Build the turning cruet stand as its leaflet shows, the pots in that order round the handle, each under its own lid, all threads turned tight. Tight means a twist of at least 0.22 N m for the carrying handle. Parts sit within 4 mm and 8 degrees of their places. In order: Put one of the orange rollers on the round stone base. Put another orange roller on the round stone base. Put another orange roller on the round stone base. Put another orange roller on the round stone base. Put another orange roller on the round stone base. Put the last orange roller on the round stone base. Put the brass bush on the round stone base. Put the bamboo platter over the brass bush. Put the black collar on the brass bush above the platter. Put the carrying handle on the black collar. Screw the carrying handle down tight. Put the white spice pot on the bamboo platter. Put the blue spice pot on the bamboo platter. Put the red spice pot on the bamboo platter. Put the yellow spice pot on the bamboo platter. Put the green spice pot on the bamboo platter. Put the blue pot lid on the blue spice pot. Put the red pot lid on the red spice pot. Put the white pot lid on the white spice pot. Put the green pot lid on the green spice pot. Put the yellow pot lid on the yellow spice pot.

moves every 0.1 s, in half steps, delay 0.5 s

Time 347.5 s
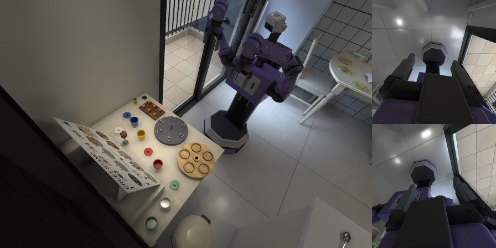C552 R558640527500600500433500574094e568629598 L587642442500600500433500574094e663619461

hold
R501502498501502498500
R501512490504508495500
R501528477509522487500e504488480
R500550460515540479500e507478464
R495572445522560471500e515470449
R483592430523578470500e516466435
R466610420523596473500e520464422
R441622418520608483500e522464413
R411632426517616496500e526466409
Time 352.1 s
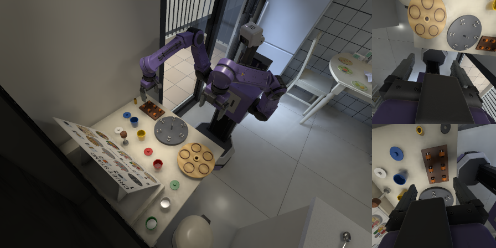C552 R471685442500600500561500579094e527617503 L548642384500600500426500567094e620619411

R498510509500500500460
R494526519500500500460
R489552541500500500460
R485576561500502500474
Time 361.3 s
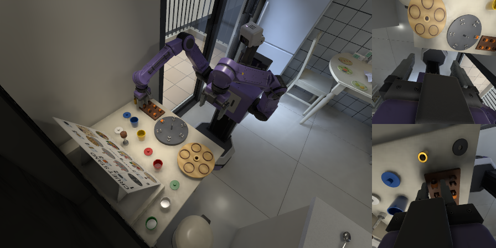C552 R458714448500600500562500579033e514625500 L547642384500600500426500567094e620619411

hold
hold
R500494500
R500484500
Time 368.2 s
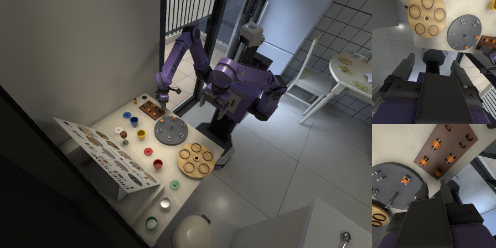C552 R488703441500600499491501600033e523618511 L547642384500600500426500567094e620619411

R472526523502552501500e501502480
R484520513
R492512506500514500500
hold
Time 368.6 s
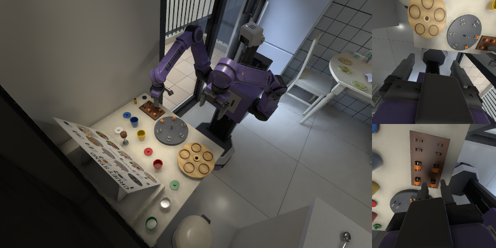C552 R479704447500600499542500591033e527617509 L547642384500600500426500567094e620619411

R499502502500502500500
hold
hold
R500516500
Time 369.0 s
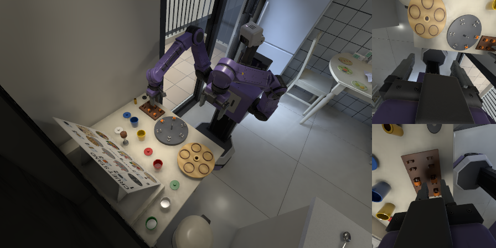C552 R476707450500600500561500579033e527617506 L547642384500600500426500567094e620619411

R500532500
R502542501
R500544500
R500534500
R501524498
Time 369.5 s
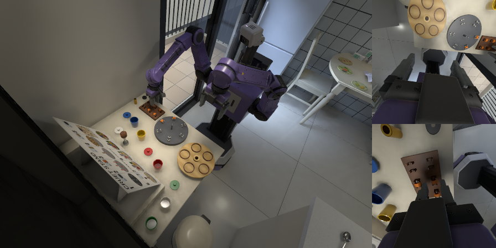C552 R475708450500600500562500578033e527617506 L547642384500600500426500567094e620619411

hold
R500506500500500500467
hold
hold
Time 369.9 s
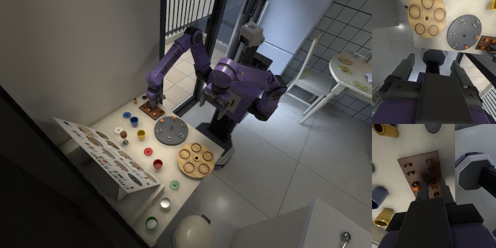C552 R475714450500600500562500578033e525618504 L547642384500600500426500567094e620619411

hold
R502498501
R502492501
R502482501
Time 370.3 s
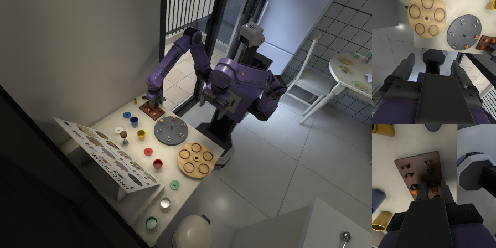C552 R476716450500600500562500578020e524618503 L547642384500600500426500567094e620619411

R500462500
R501446493500496500500
R509438462500480500500
R517440425500458500500
R528452384500432500500e479518460
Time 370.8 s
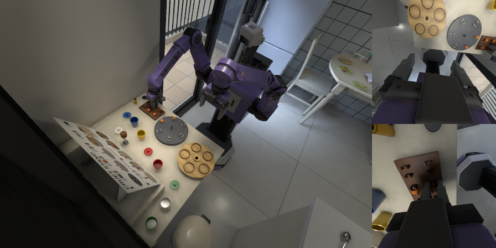C552 R476715450500600500562500578019e525618504 L547642384500600500426500567094e620619411

R533466354500414500500
R538482337500404500500
R540494331498400499500
R541506330498400499500
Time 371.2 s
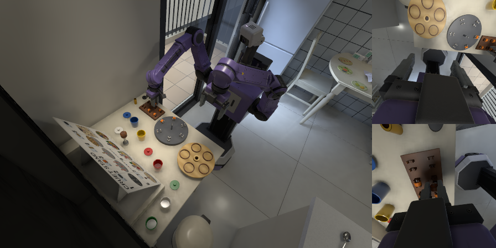C552 R477707446500600500555500583019e526617504 L547642384500600500426500567094e620619411

R540518337497404500500
R532532371497424500500
R523540412497448500500
R512532452497472500500
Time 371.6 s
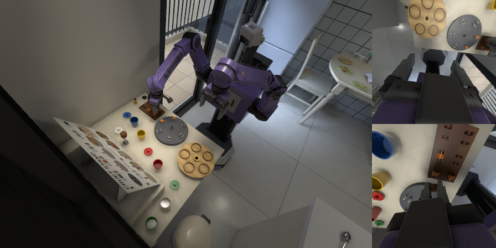C552 R482702423500600501511499599019e522623492 L547642384500600500426500567094e620619411

hold
hold
hold
hold
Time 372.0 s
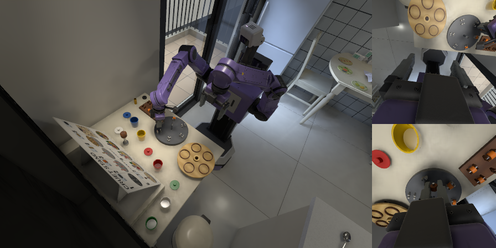C552 R488706401500600501468499595019e519633477 L547643384500600500426500567094e620619411

hold
R500502500
R500504500
R498508499
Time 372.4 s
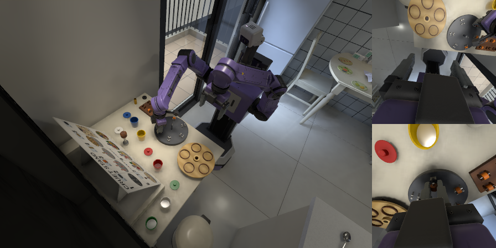C552 R488708399500600500462500593019e518635475 L547642384500600500426500567094e620619411

R498512499
R498514499
R500514500
R500514500
R500516500
R500514500
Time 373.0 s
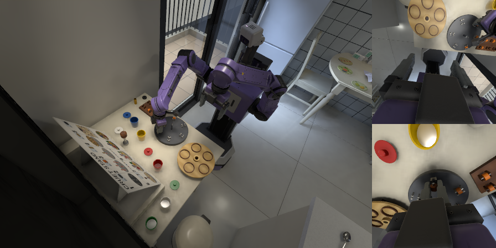C552 R488709399500600500463500593019e518636475 L547642384500600500426500567094e620619411

R500512500
R502506501
hold
hold
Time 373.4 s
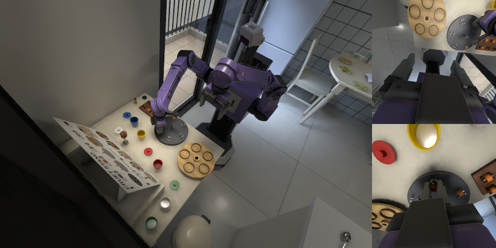C552 R488712399500600500463500593019e518636475 L547642384500600500426500567094e620619411

hold
R500500500
R500502500500500500511
hold
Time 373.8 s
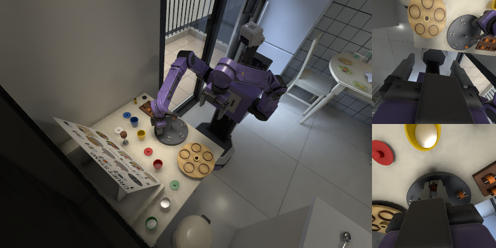C552 R488713399500600500463500593019e518637474 L547642384500600500426500567094e620619411

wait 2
R500496500
R500478500
R498456506500504500500e500490513
R485444529500522500500
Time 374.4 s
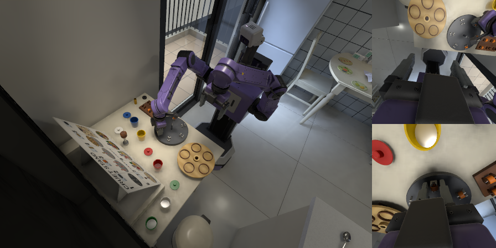C552 R488713399500600500463500593030e518637474 L547642384500600500426500567094e620619411

R471444562500544500503
R455456596500568500500
R445470619500586500500
R439484632501594498500
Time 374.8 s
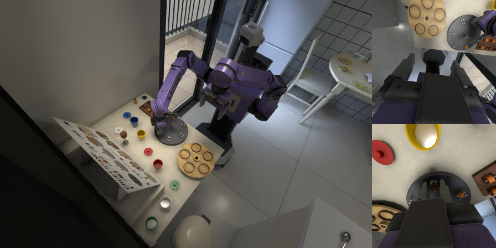C552 R488711399500600500463500593030e518636475 L547642384500600500426500567094e620619411

R437494638501600498500
R437504638501600498500e510464572
R439514632501596498500
R452526604500576500500
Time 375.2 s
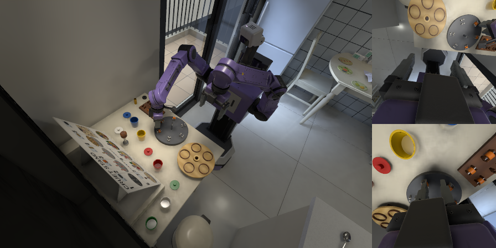C552 R482704410499600500491500600033e519629484 L547642384500600500426500567094e620619411

R469532573500552500500
R483526541
R491516519502514501500
hold
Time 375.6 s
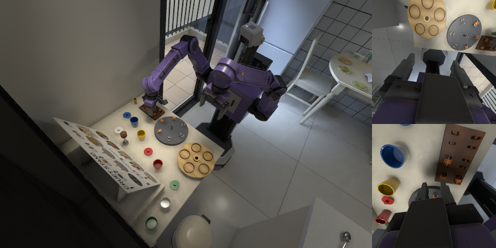C552 R472703431500600500542500591033e520623495 L547642384500600500426500567094e620619411

hold
hold
hold
R501516498
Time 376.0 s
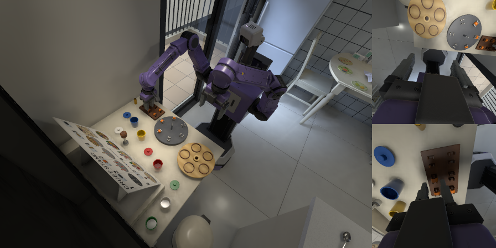C552 R468708440500600499562500579033e520622498 L547642384500600500426500567094e620619411

R501530498
R503540500
R502540501
R500532500
R500522500
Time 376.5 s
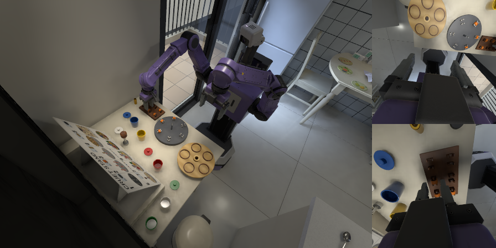C552 R468708440500600500562500578033e520622498 L547642384500600500426500567094e620619411

R500514500
R500506500500500500467
hold
hold
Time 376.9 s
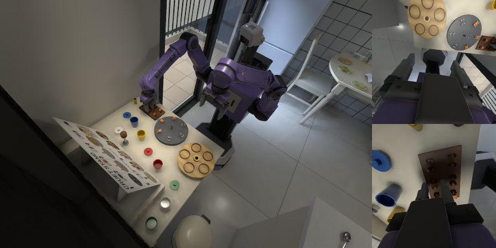C552 R468714440500600500562500578033e519623496 L547642384500600500426500567094e620619411

R500500500
hold
R500492500
R500482500
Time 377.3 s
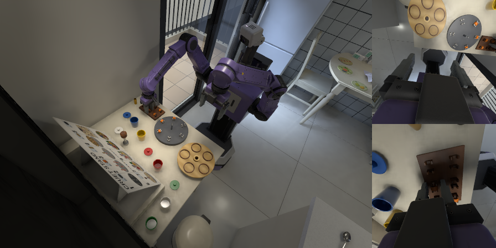C552 R468716440500600500562500578020e519624496 L547642384500600500426500567094e620619411

R500462500
R507446498500496500500
R531436485500482500500
R563438470501466498500e528480519
R598448450501446498500
R626462437501432498500
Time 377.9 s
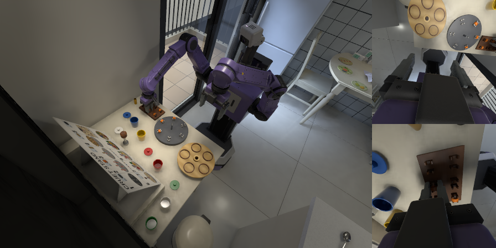C552 R468715440500600500562500578019e519623496 L547642384500600500426500567094e620619411

R642476430500424500500
R651486426498420499500
R653496426498418499500e525492487
R655504425500418497500e517498477
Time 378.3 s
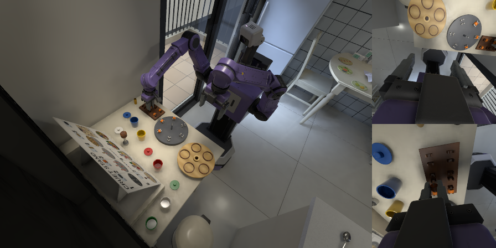C552 R473706438500600500554500584019e523620499 L547642384500600500426500567094e620619411

R651514426500418497500e513504466
R642524430501422498500e512508458
R612534446498440499500
R577540463498460499500
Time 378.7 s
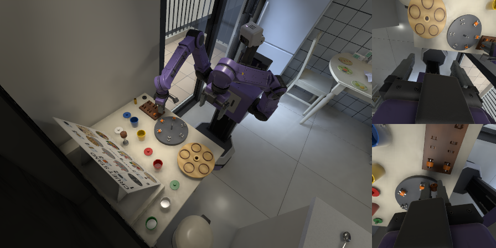C552 R494701427499600500517500598019e529617498 L548642384500600500426500567094e620619411

R540532481
R518520492
hold
R503502500500498500500
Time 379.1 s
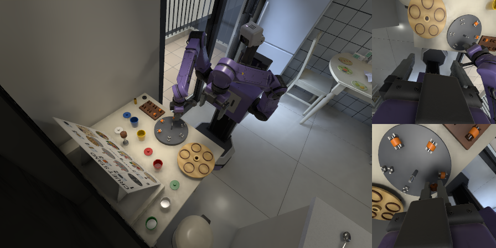C552 R517703417500600501475499597019e532618492 L547642384500600500426500567094e620619411

hold
hold
R500500500
R500504500
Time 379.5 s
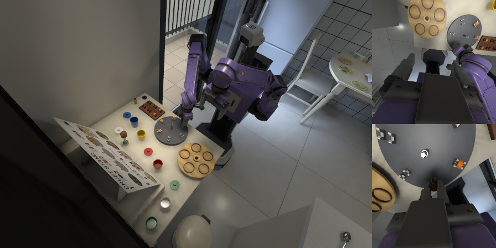C552 R524708413500600500463500593019e532619490 L547642384500600500426500567094e620619411

R500510500
R500514500
R500516500
R500514500
R500514500
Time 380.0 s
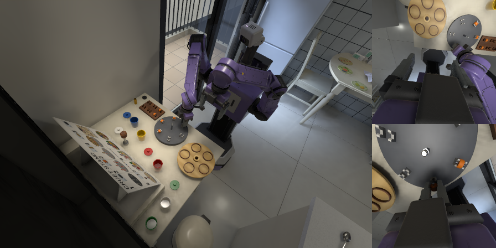C552 R524708413500600500462500593019e532619490 L547642384500600500426500567094e620619411

R500514500
R500514500
hold
R500506500
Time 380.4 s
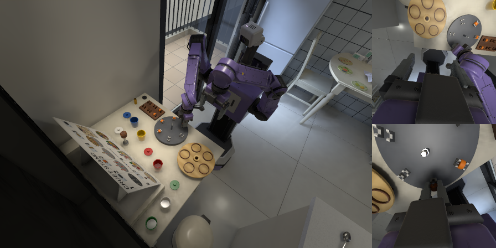C552 R524710413500600500462500593019e532620489 L547642384500600500426500567094e620619411

hold
hold
hold
R500502500
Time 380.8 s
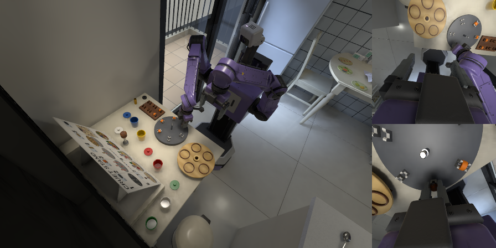C552 R524712413500600500462500593019e532620488 L547642384500600500426500567094e620619411

R500502500500500500511
hold
hold
hold
R502498501
